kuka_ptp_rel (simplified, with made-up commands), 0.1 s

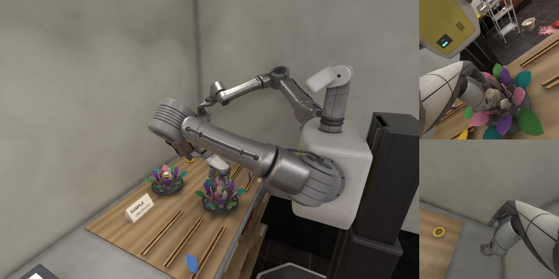R joints 113 74 -114 104 76 -55 73, 726 -361 252, 0 0 -100, 96 -26 0, 34, tips 13 16 134, 16 86 135, 7 48 80, -11 44 71. L joints 109 37 -119 99 -31 70 49, 431 39 97, 0 0 -100, 100 0 0, 11, tips 16 -33 134, 17 -71 135, 7 -49 68, -11 -47 60. Torso joints 628. Base. Camera 101 726 641, 44 -81 -38, -88 -47 -3

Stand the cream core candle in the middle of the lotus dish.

R: GRIP(33.7)
L: PTP_REL {A1 -0.03, A2 -0.01, A3 -0.01, A4 0.03, A5 -0.03, A6 -0.05, A7 0.01}
L: GRIP(0.0)
